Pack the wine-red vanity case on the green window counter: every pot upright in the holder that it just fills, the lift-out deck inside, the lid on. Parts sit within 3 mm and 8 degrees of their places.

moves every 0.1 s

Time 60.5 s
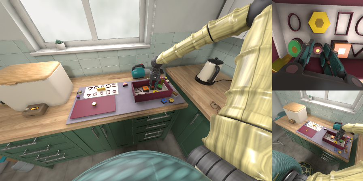C542 R536631411500600500400500504031e603498344 E480542

R499484500e507496493
R499473499
R500465499
R502463501500503500500
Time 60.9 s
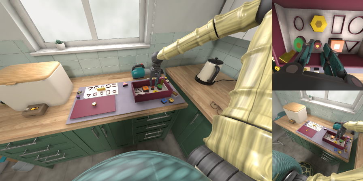C542 R536620411500600501400500504031e605495339 E480542

R504466503500507500500e507490485
R511475508499511500500
R519485514499515500516
R523493517500518500500
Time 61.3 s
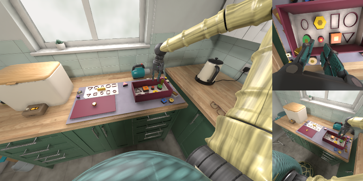C542 R541609415500600500402500520036e608491334 E480542

R523497516500518500500e502500498
R523498516500518499500e502501500
R523499516500518499500
R523500516500518500500
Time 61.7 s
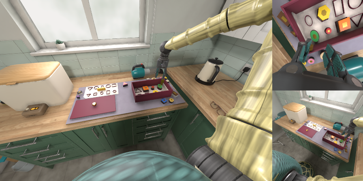C542 R551608422500600500411500546047e609492334 E480542

R523500516500519500500
R521499515500518500500
R521499515501518499500e498501503
R523500516501518499500
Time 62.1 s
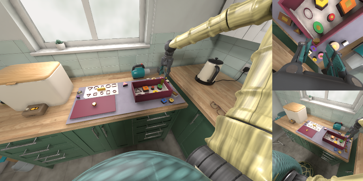C542 R561608429500600500427500569047e608492335 E480542

R524503516500518499500
R522508516500517500500
R519514514500516500500
R512521508500511500500e498510510
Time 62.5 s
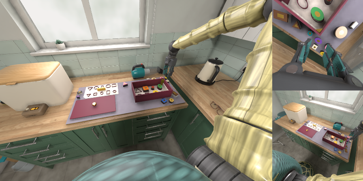C542 R571612436500600500448500585047e607494338 E480542

R505526503501506499500e498510511
R501523501501503499500
R500516499
R499510498
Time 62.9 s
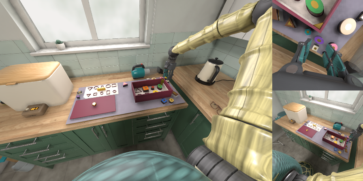C542 R573622437500600500453500588047e606498342 E480542

R499506499
R499503500
hold
hold
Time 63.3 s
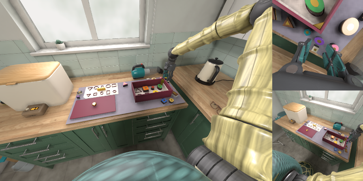C542 R572624437500600500453500588047e605498343 E480542

R499499499
hold
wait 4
R499508500500496500500
R499516501500493500500
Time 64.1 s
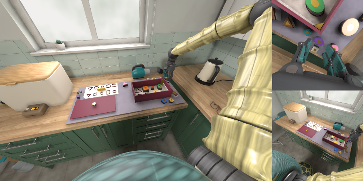C542 R572624437500600500452500588047e605499343 E480542

R500518501500495500500
R500515500e503509505
R500510499
R500505499
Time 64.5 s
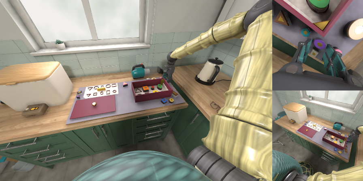C542 R572631437500600500447500585047e606503346 E480542

R499502500
hold
hold
R500499499500500500483
